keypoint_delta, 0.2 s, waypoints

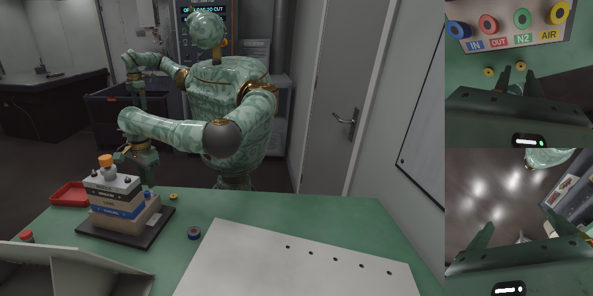R -410 311 1126, 0 100 0, 61 0 -79, 110. L -256 434 643, 1 100 0, -79 0 61, 33. Base. Camera 497, -1 44 90, 100 2 0

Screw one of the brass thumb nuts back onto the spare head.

R500500500 L499519506503501505493501494 B500500500
